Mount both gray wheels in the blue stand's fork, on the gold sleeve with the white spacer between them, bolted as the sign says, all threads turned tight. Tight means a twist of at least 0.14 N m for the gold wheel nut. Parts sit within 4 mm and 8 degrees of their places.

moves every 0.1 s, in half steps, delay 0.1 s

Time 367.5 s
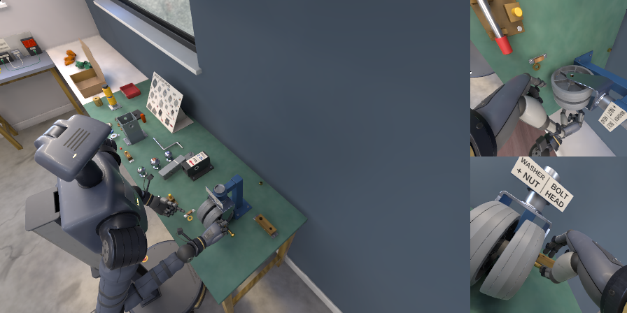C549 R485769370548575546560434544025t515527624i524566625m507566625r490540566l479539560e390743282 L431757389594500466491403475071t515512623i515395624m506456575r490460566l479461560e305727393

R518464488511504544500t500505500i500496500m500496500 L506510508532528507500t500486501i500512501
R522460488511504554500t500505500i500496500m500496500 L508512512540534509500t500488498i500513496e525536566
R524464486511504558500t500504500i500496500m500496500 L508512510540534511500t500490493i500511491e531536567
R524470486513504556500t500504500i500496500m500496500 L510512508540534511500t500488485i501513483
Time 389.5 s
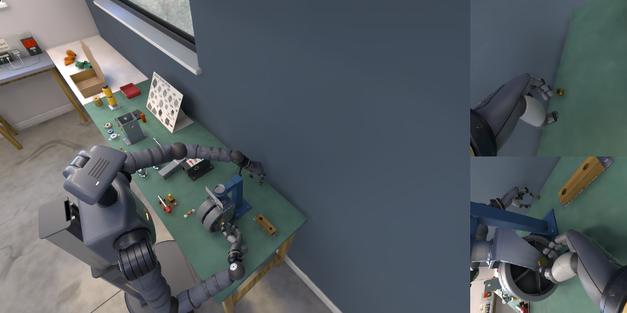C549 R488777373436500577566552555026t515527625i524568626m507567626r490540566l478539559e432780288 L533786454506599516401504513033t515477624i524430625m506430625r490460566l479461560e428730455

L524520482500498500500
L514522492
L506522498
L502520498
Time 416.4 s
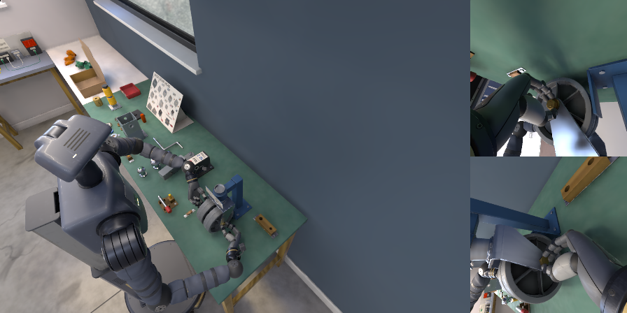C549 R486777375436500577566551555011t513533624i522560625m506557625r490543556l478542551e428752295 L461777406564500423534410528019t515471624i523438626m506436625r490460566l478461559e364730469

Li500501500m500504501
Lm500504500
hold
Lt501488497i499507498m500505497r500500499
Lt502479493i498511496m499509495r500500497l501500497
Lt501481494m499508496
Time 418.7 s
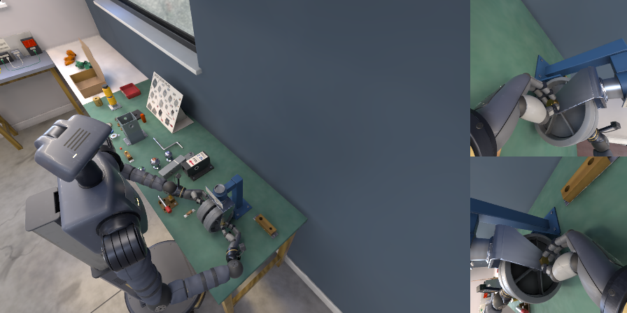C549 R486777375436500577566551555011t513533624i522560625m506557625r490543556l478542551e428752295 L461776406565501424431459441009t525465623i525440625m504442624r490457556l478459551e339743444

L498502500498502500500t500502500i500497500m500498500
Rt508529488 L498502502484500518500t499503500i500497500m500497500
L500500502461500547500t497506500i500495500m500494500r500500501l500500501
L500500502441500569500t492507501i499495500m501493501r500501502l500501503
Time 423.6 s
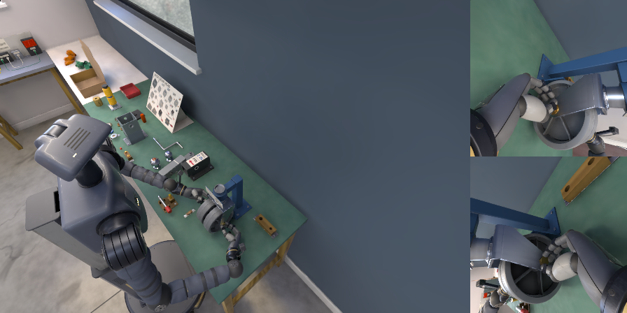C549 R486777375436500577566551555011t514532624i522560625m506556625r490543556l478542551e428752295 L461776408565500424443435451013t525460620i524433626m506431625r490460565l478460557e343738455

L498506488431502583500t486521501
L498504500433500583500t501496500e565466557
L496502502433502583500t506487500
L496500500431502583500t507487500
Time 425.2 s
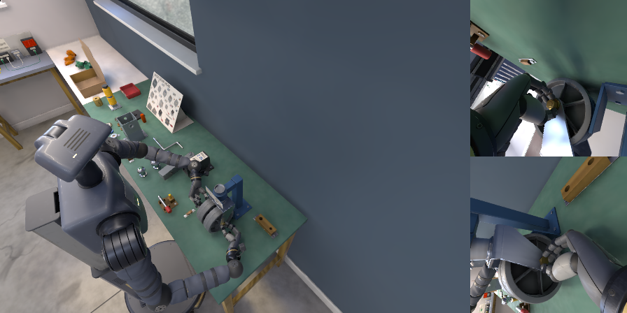C549 R486777375436500577566551555011t514532624i522560625m506556625r490543556l478542551e428753295 L460777406564500423558435548018t515472625i524440627m506438626r490460566l478461559e370733465

Lt501488497i499506498m500504498r500500499
Lt502476493i498510496m500509496r500500497l501500498
Lt502476492i498511496m500510495
L498500500510500488500i497512495r500500497l501499497
L498502500537500455500m499510496r500500497
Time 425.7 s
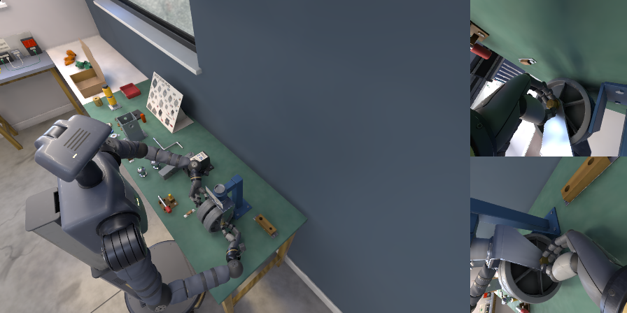C549 R486777375436500577566551555011t514532624i522560625m506556625r490543556l478542551e428753295 L461776406564500423557433548014t515468624i525440626m507439625r490460563l479461557e369733466

L498502502559500431500t502478492l500500498
L496502500567500421500t501475490i498514495m499510496r500500497l500500498
L496502500567500421500t500472488i498513495m500510495l500500498
L496500500565500421500t497470487i498513495m500510495r500499497l500499498
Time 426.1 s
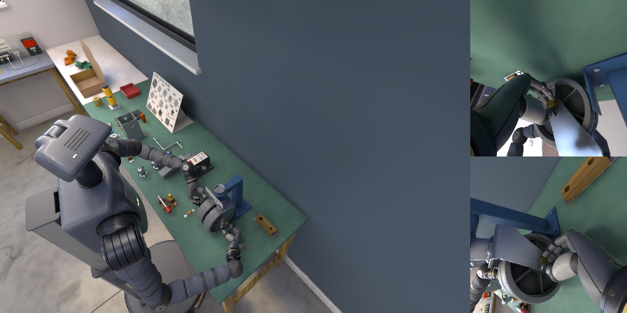C549 R486777375436500577566551555011t514532624i522560625m506556625r490543556l478542551e428753295 L461777406564501423513401510010t521468624i524443625m506442624r490460560l479460555e357731468

L498498500565500421500t493470487l500499498
L498498500565498421500t489472488i497515494r500499498l500499498
L500498502565498421500t491474489i496517494m500510495r500499498l500499498
L500496504567498419500
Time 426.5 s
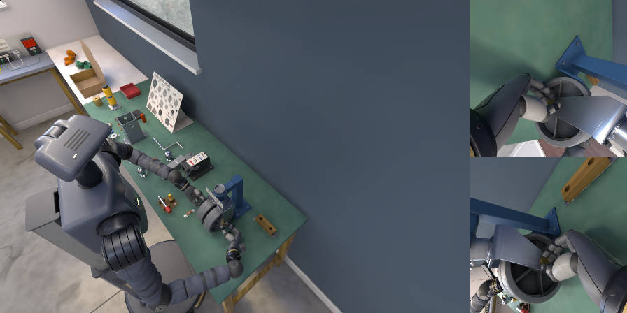C549 R486777375436500577566551555011t514532624i522560625m506556625r490543556l478542551e428753295 L461777406564501423457417464000t532455620i525441625m505445623r490459557l478459552e345737457

L500494502561500425500t487484493i496518493m501508496r500499499
L498494500535500455500t487492497r499498499
L496494498t488493497i496518493m501507496
L494494498500498496500
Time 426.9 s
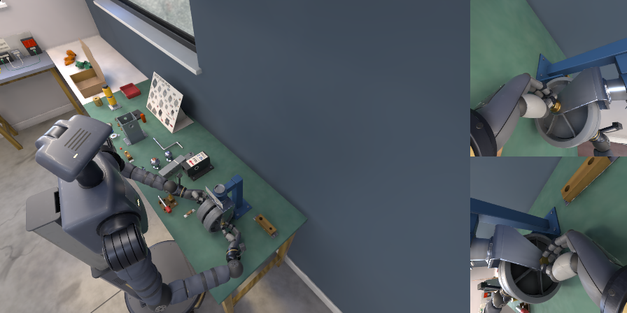C549 R486777376436500576566551555011t514532624i522560625m506556625r490543556l478542551e428753295 L461778406564502423431458441000t532444616i524442626m506448622r490457556l478458551e339742445

hold
L494492498498500498500
Lt491495498i498517493m499507497
L494492496502500494500t490503502i499510496m499501499r500501502l500501501
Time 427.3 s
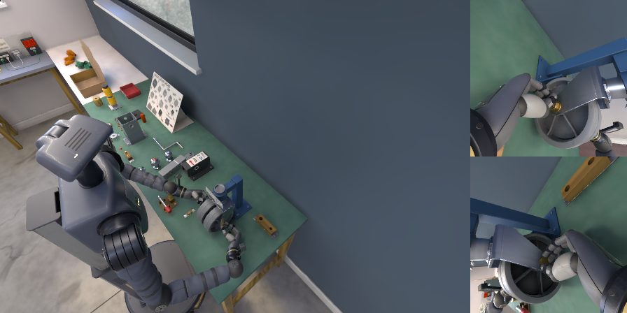C549 R486777376436500576566551555011t514532624i522560625m506556625r490543556l478542551e428753295 L461778407564502424431459440000t531444616i522443626m506448622r490457556l478458551e339743445

L494492496502500492500t488519507i501498499m500491502r500501504l501502505
L494494496496500500500t486529509i501491500m501485503r500502509l501503506
Rt507529488 L496496496484500514500t483532509i501491500m501486503r500501505l501502506
L494504494461502545500t483532507m501490501
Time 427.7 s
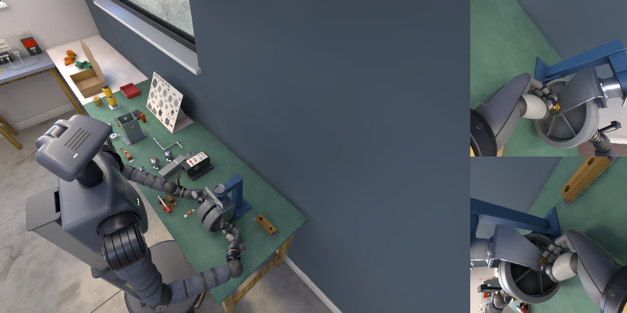C549 R486777375436500577566551555011t514532624i522560625m506556625r490543556l478542551e428752295 L461776407565500424431460440000t527452619i523437625m506437625r490459562l478461556e339742446

L494508490441502571500t483533505m500497500r500500502
L494508490435502581500t482528502l500500502
L498502500435500579500t496504500m500502500r500500502
L498504504435500577500t503491500e571450577
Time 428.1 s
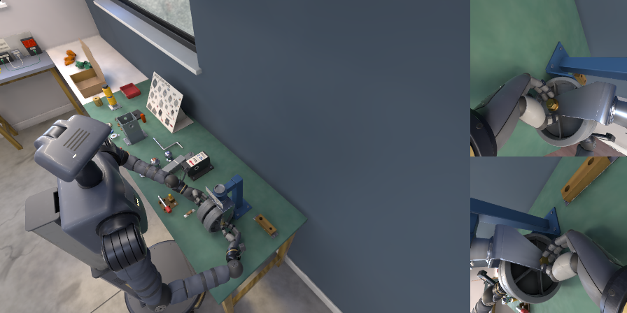C549 R486777375436500577566551555011t514532624i522560625m506556625r490543556l478542551e428753295 L461776406564500424463412469040t509487624i524432626m506431625r490459565l478461559e349734463

L496504504437502577500t506488500r500501501
L496502504435502579500t505492500
L498498500433502581500t502496500
L500496500431502581500t501498500
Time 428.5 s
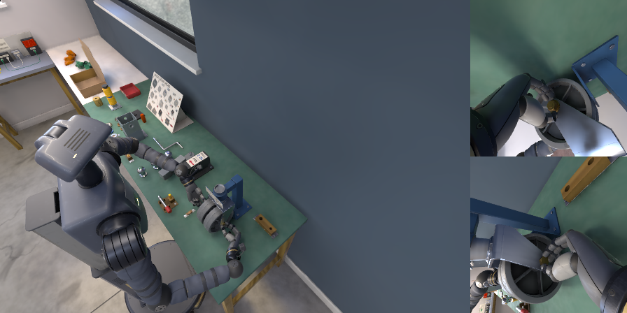C549 R486777375436500577566551555011t514532624i522560625m506556625r490543556l478542551e428753295 L461777406565501424520403516028t514475625i524432626m507433625r490460566l478461560e362729470

L500496500431502579500
L500496500453502553500
L500496500
L498498500496500504500
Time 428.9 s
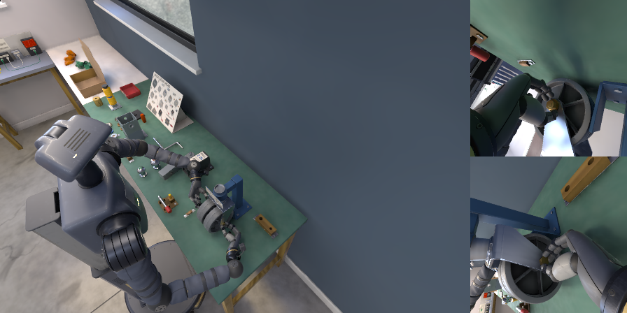C549 R486777375436500577566551555011t514532624i522560625m506556625r490543556l478542551e428753295 L461777406564500423559435549027t515474625i524432626m507433625r490460566l478461560e371732467

hold
Lt500497500i500504500m500502500
Lt500495500i500506500m500505500
Lt500495500i500506500
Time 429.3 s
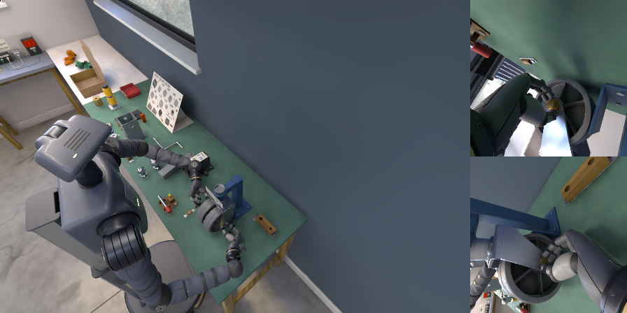C549 R486777375436500577566551555011t514532624i522560625m506556625r490543556l478542551e428753295 L461777406564500423559436549024t515473625i524434626m507434625r490460566l478461560e371732467

Lt500495500i500507500m500505500
Lt500500499i500506500m500501500
Lt500495499i500503499m500502499
Lt502483495i498507497m499507497r500500498l501499498
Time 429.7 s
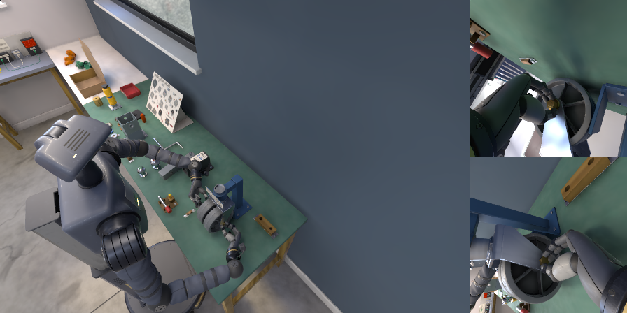C549 R486777375436500577566551555011t514532624i522560625m506556625r490543556l478542551e428753295 L461777406564500423559436549018t515471625i524440626m507437625r490460566l478461560e371732467

Lt503475491i498510495m499510495r500500497
L498500502502500496500t502477492l501499497
L498502500524500472500i498512495m500509496r500500497
L496502502551500441500t502477492i497513496m500510497r500500497l501500498
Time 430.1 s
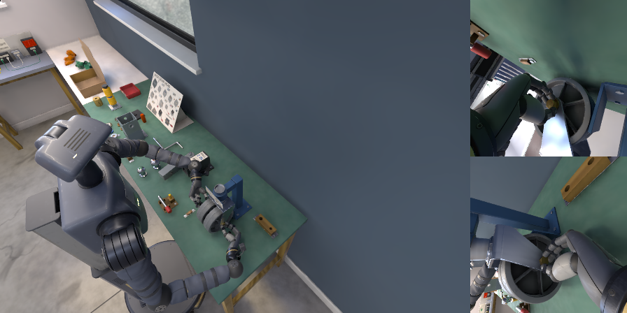C549 R486777375436500577566551555011t514532624i522560625m506556625r490543556l478542551e428753295 L461777406564500423553427544014t515468624i524440625m506439624r490460563l479460557e369731468

L496502502565500423500t502474490i497514495m500511496l500500498
Ri499481492 L496502500567500419500t501471488m500512495r500500497l500500498
L496500500565500423500t499469486i498512495l500500498
L496498498563500427500t496469486r500499497l500499498e446512479
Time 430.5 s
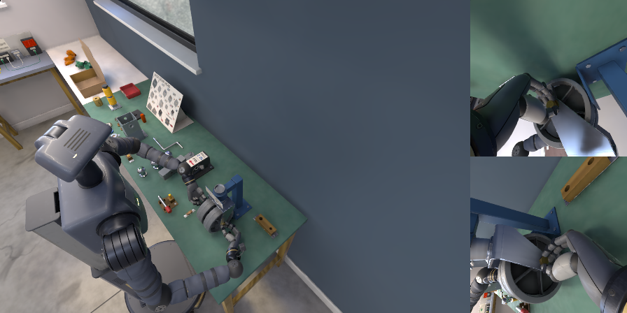C549 R486777375436500577566551555010t514532624i526559625m506555625r490543556l478542551e428753295 L461777406564501423500400499010t524467624i523442625m506442624r490460559l479460554e358729470

Ri495484493 L498498500561500425500t491471487i498513495m499509496l500499498e433534449
R496496508500500500500 L500496502563500423500t486472488i498515494r500499498l500499498
L500496502567498421500t491474489i497517494m500510495r500499498l500499498
R496496506 L500496502567498417500
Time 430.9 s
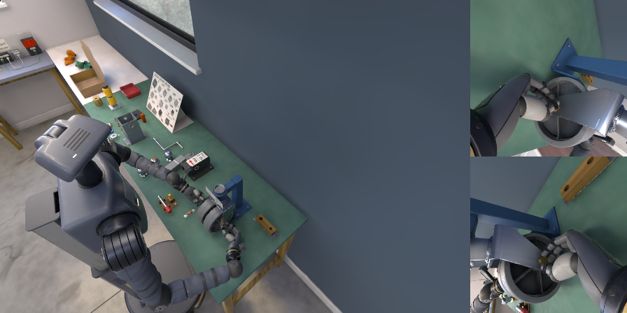C549 R486777375436500577566551555010t514533624i524560625m506555625r490543556l478542551e428752295 L461777406564501423449426456000t532453619i524440625m504446623r490459557l478459552e344738456

Ri496482492 L498496502555500431500
L498492502529500461500t486492496i497518493m501507496r500498500
hold
Lt489495498i499518493
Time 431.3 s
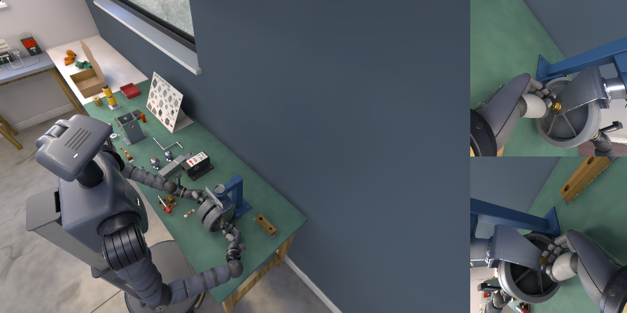C549 R486777375436500577566551555010t514533624i523560625m506555625r490543556l478542551e428752295 L461778407564502423431459441000t529443615i521442625m506448622r490457556l478458551e339742445

hold
L496490498500500496500t492497500i499516494m499505497
L496490496504500492500t488508504i500507497m500498500r500501502l500501501
Lt487524508i501495499m500488502r500501505l501502505
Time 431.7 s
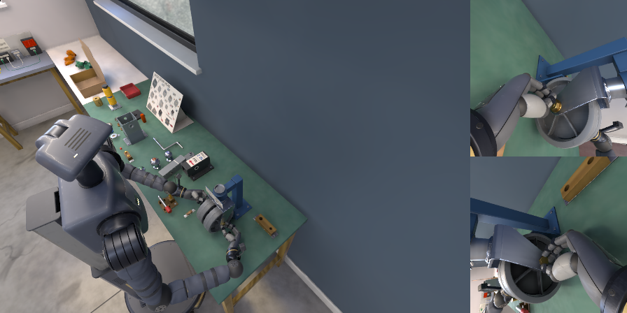C549 R486777375436500577566551555010t514533624i523560625m506555625r490543556l478542551e428752295 L461778407565502424430462440000t530444615i523441626m506447622r490457557l478459552e339743444

L496492496496500502500t489531509i501491499m500484503r500502505l501502508
L498494494478500522500t489530509i501492500m500486503
Rt508528489i497481492 L500498490455502551500t488532509r500500502
L504498486439502569500t488531507m500498500r500500502
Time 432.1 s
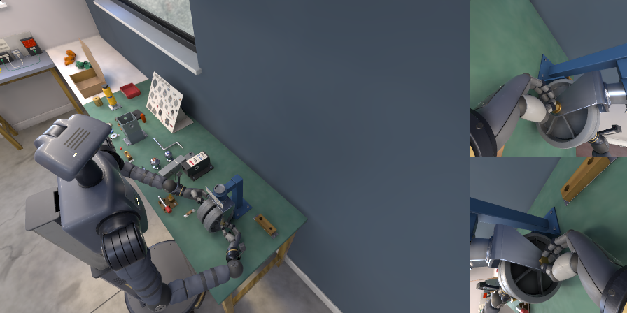C549 R486777375436501577566551555010t514533624i523560625m506555625r490543556l478542551e428752295 L460777408565501424439440448008t522455618i524433625m506432626r490459562l479461559e341739451

L502498484433502577500t487533507m500501500
L500498480435502577500t486534505r500500502
L502496480437502575500t486533504
L508494480437502573500t492522501r500500502
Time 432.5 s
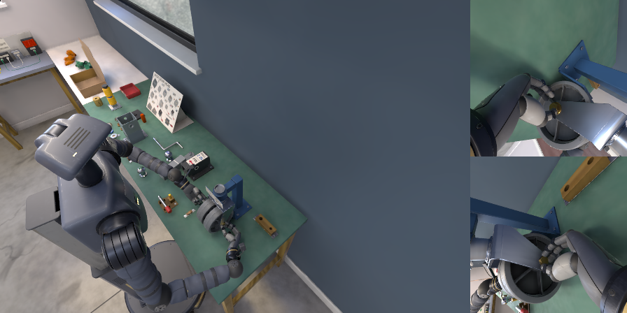C549 R486777375436501577566551555010t514533624i524560625m506556625r490543556l478542551e428752295 L460777407565500424487401489039t509487625i524433625m506432625r490459564l479461559e354730468

L502500496437502575500t504492500r500501501
L498498500433502577500t507483500
L500496502431502579500t507484500r500501501
L502494500441502567500
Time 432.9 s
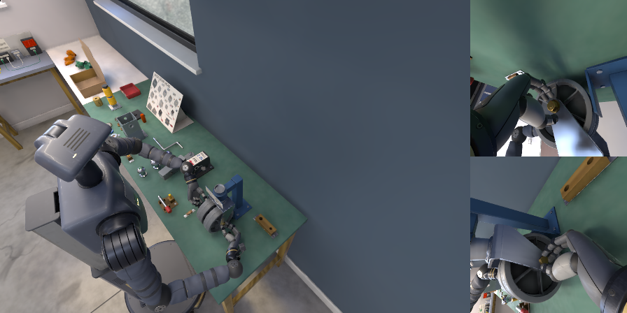C549 R486777375436501577566551555010t514533624i524560625m506556625r490543556l478542551e428752295 L460777406564500424543417536030t513477625i524433625m506433625r490460565l479461559e366730468

L502494500467502537500
hold
hold
L498500502500500500500
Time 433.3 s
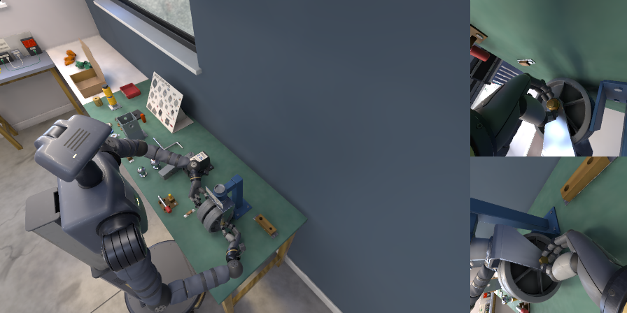C549 R486777375436501577566551555010t514533624i524560625m506556625r490543556l478542551e428752295 L461776406564500423556431547027t515474625i524433625m506433625r490460566l479461559e369731467

hold
Lt500493499i500505500m500505500
hold
Li500505500m500506500
Lt500501500i500505500m500506500
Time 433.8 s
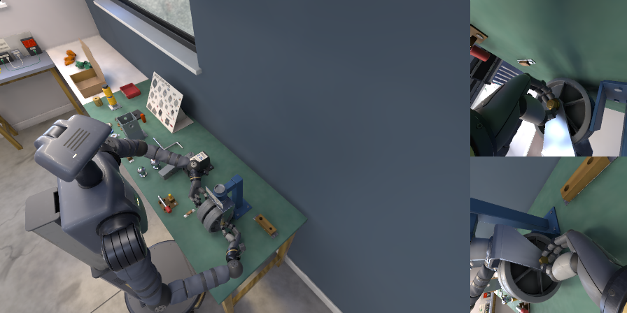C549 R486777375436501577566551555010t514533624i524560625m506556625r490543556l478542551e428752295 L461776406564500423556431547018t515470625i524438625m506437626r490460566l479461559e369731467

Li500505500m500501500
Lt500497500i500501500m500503499
Lt501484496i499505498m500507496r500500498l500500499
Lt502476492i498510496m500511495r500500497l500500497
L500500500508500490500l501500497
L498502500533500459500t502478492i498512495m499511495r500500497
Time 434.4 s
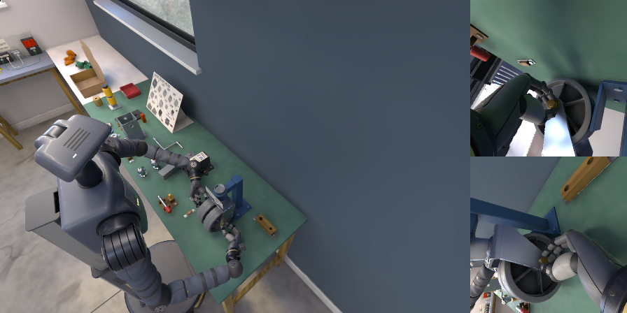C549 R486777375436501577566551555010t514533624i524560625m506556625r490543556l478542551e428752295 L461776406564500423555430546014t515468624i524440625m507439625r491460564l479460557e369731467

L498504500557500433500i497511496r500500497l501499498
L498502500565500425500t501476491i498510496m499512495l500500498
L496502500565500423500t500473489i498510497m500512495r500500497l500500498
L496500500563500425500t498470487i498512496m500512495l500500498
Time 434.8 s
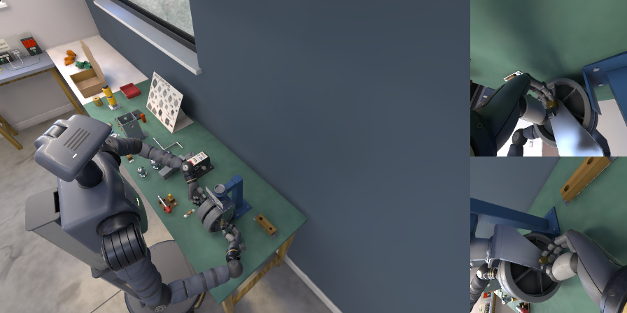C549 R486777375436500577566551555010t514533624i524560625m506556625r490543556l478542551e428752295 L461777406564500423513401510011t520468624i524442624m506442624r491460561l479460555e359729469

L498498500563500425500t494470487r499500497l500499498e439526463
L500498500563500423500t490471488i497514494r499499498l500499498
Rt509528488i496480491 L500498502565498421500t492472488i497516494m500512494l500499498
L500496502567498419500
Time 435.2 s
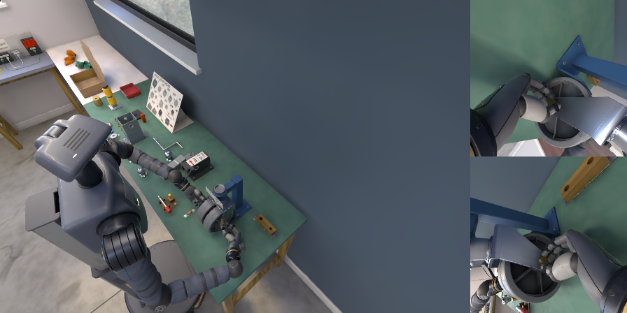C549 R486777375436501577566551555010t514533624i524560625m506556625r490543556l478542551e428752295 L461777406563501423458416465000t531458621i524440625m505446624r490460558l479459552e345737458

L500494504561498423500i497517494m500510495r500499499l500499499
L498492502537498451500
Lt486493498i496517494m500506496r500499499
L496492500502500494500
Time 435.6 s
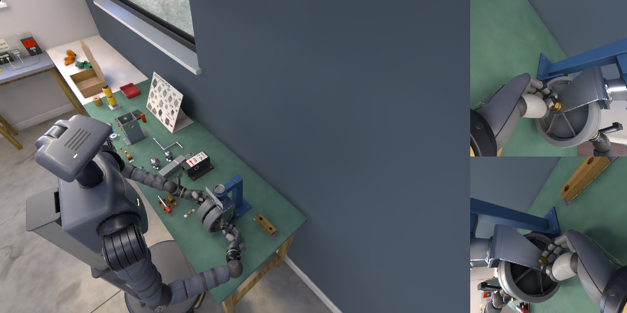C549 R486777375436500577566551555010t514533624i523560625m506555625r490543556l478542551e427752295 L461778406564502424431458441000t533444615i524442625m505452622r490459557l478458551e339743445

hold
Lt487493497i497519493m501507496r500498499
L496492500t490494498i497518493r500499500
L496490502t488502502i499512496m500500499r500500501l500501501
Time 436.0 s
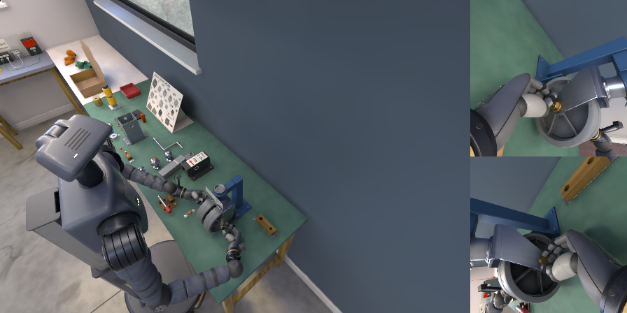C549 R486777375436500576566551555010t514532624i523560625m506555625r490543556l478542551e427752295 L461778406564502424431459440000t534442615i523442626m506453622r490457556l478458551e339743444

L494486502496500498500t483519507i500500498m500489501r500501504l501501502
L494486502t485531509i501491499m501482503r500502508l501502507
L494488502t484534510i501490500m501480504l500502505
L494498496496502504500t483534508m500485502l500501503
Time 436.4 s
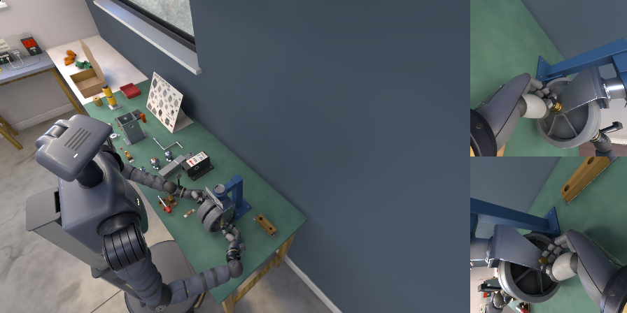C549 R486777375436501577566551555010t514533624i523560625m506555625r490543556l478542551e428752295 L461776408565501424430460440000t527452618i523438625m507439624r490459562l479460556e339742445

L494506492490502512500t484533506i500497500m499493501r500500502l500500502
L498504498474500528500t485520500m499500500r500500502
L500500502461500547500t498499500
L500500502453500557500t503490500l500500501
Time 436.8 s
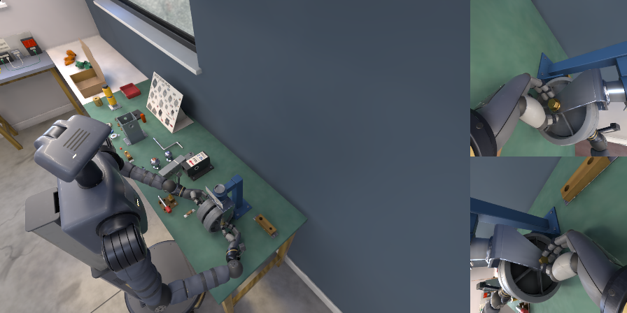C549 R486777375436500577566551555010t515533624i523560625m506555625r490543556l478542551e428752295 L460777407564500423438442448040t509486624i523432625m506431625r490460566l478461558e341739452

L500500500449500563500t506488500
L500500498447500563500
L500500498451502557500l501500501
L500500500473502532500
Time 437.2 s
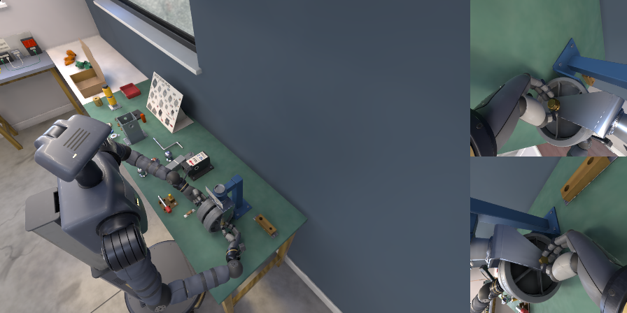C549 R486777375436501577566551555010t515533624i523560625m506555625r490543556l478542551e428752295 L460777406565500424474406478027t515474624i523432625m506432625r490460566l478461559e352731466

L500500500496502506500
L500500498504500496500
hold
hold
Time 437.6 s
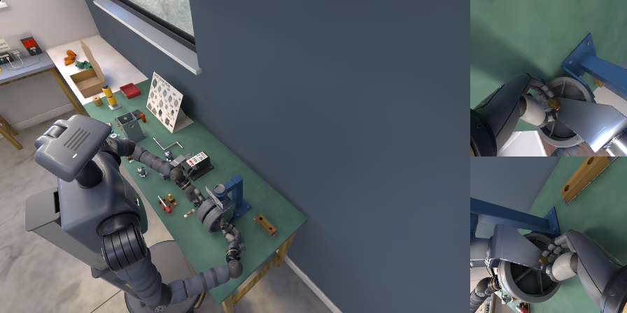C549 R486777375436501577566551555010t515533624i523560625m506555625r490543556l478542551e428752295 L460777406564500423481403484027t515474624i523432625m506432625r490460566l479461560e353731467

hold
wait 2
L498500504
hold
hold
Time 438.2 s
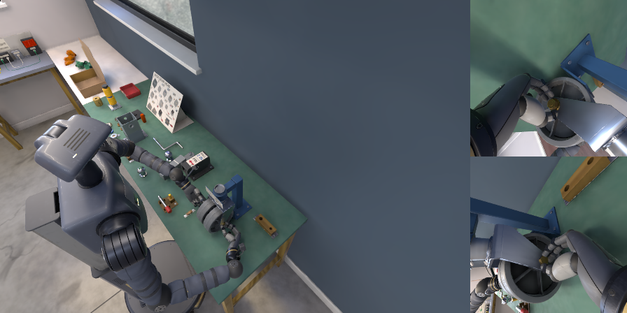C549 R486777375436501577566551555010t515533624i523560625m506555625r490543556l478542551e428752295 L460777406564501423481403483027t515474624i523432625m506432625r490460566l479461560e353731467

hold
Lt500496500i500504500m500505500
hold
Lt500496500m500505500
Lt500496500i500504500m500505500
Lt500501500m500505500
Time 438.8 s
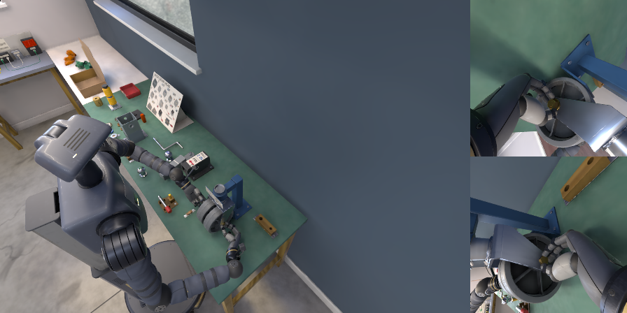C549 R486777375436501577566551555010t515533624i523560625m506555625r490543556l478542551e428752295 L460777406564500423481403483019t515471625i523436625m506438625r490460566l479461560e353731467

Li500504500m500505500
Lt500493498i500502499m500502499
Lt501482495i499506498m500506497r500500497l500500498
Lt502476492i498509497m500509495
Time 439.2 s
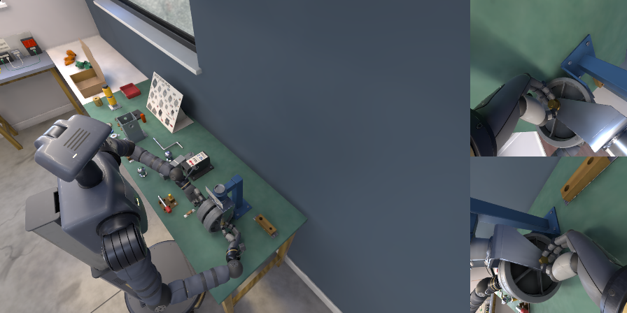C549 R486777375436501577566551555010t515533624i523560625m506555625r490543556l478542551e428752295 L460777406564500423481403483015t515469624i524438625m506441625r490460566l479461559e353731467

Li498510497r500500497l501500497
L500500502502500498500t502477492i498512496m499509496r500500497
Lt502474490i498514495m499511495r500500497l501500498
L500500504504500494500t503471488i498515494m499511494r500500497l500500498
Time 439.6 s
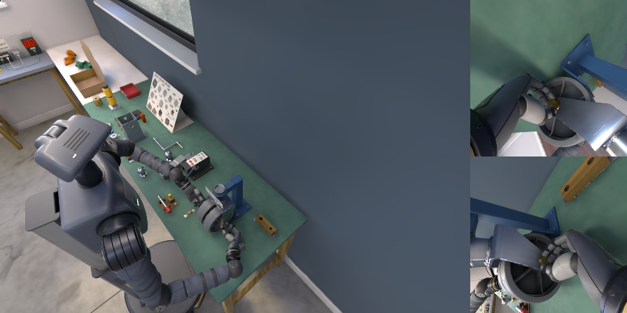C549 R486777375436501577566551555010t515533624i523560625m506556625r490543556l478542551e428752295 L460777406564501423480404482012t515468624i523438625m505443624r490460561l479461556e353731467

L500500504508500490500r500500497l500500498e496500500
L502500504512500486500i498516494l500500498
L502500504512500486500t502471488m500509496r500499497l500499498
L502500506510500488500
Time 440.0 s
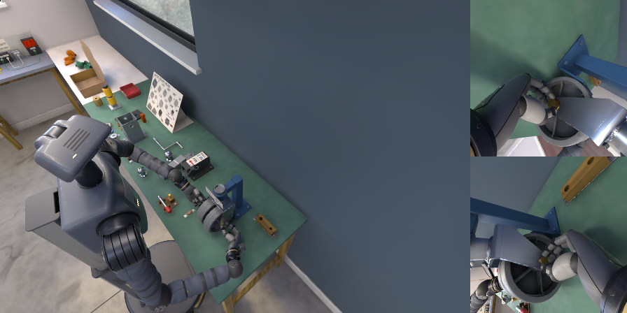C549 R486777375436501577566551555010t515533624i523560625m506556625r490543556l478542551e428752295 L460776406564500423471408475011t517467624i525438625m504444624r490459558l479460553e351732466

hold
Lt500472488r499499499l500499498
hold
hold
L502500506506500492500m501508496r500499499
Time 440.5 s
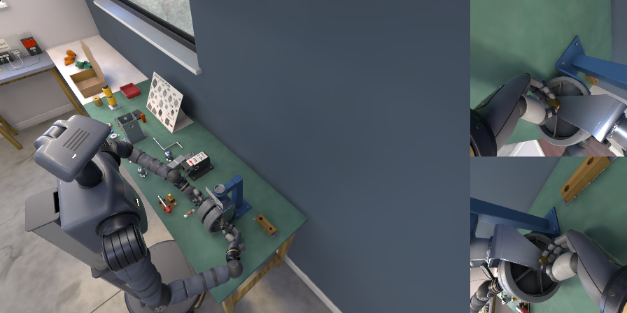C549 R486777375436501577566551555010t515533624i523560625m506556625r490543556l478542551e428752295 L460776406564501423469408474011t517467624i525439625m504444624r490458557l478459551e350732465

L504500506512500484500
L504500506516498482500
L506498508516498482500
Rt508527489i497479490 Lt497472488r500499500
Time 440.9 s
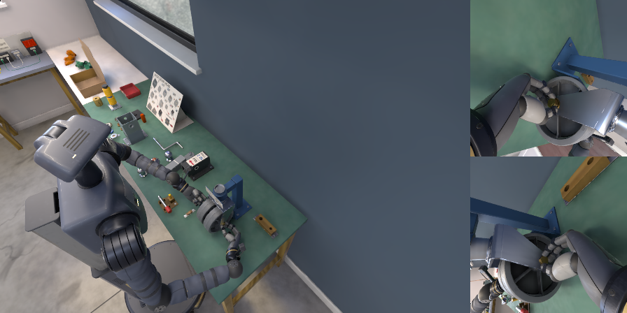C549 R486777375436501577566551555010t515533624i524560625m506556625r490543556l478542551e428753295 L460777406564501423459416465010t519467624i525439625m505445623r490458556l478459551e347735461

hold
R498496508
Ri491481492 Lt495472488m501506497
hold
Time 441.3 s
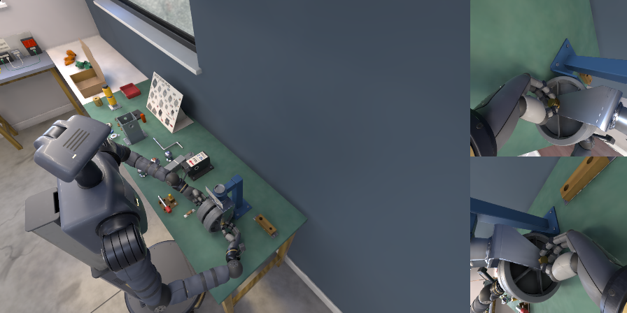C549 R486777375436501577566552555009t515533624i528559625m506555625r490543556l478542551e428752295 L460777406564501423458416465010t519467624i525439625m505445623r490457556l478459551e347735461

L508496510496498504500
Ri497478490m500493497 L508496510492498510500
L510496512490500510500t494472488
L510496512488500510500
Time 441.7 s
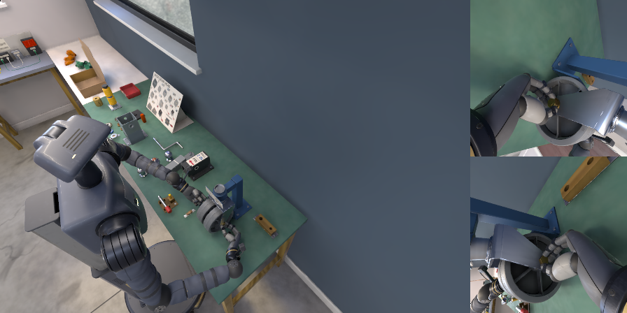C549 R486777375436501577566551555010t515533624i524560625m506556625r490543556l478542551e428753295 L460776406563501423464412469010t518467624i525439625m505445624r490457556l478459551e349733463

L510496512
R498496508 L510496512
hold
Li496517494
Lt497468485i495519492m501510495
L510496512508498488500t497465482i495520491m501511494
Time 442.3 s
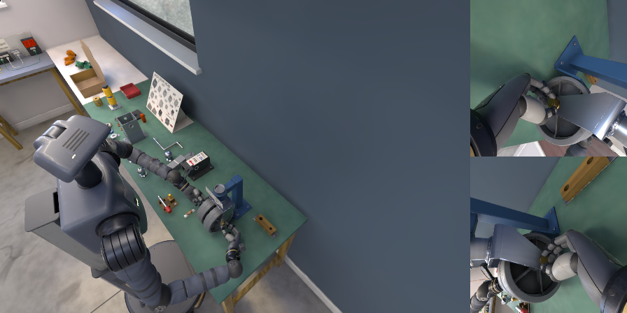C549 R486777375436501577566551555010t515533624i524560625m506555625r490543556l478542551e428752295 L460776406563501422467410472010t516467624i525439625m505444624r490457556l478459551e350732465

L510496510518498478500t498464482i495521490
L508494510522496472500t497464482m501511494
L508494510520496474500i497523490
L508494512512498482500
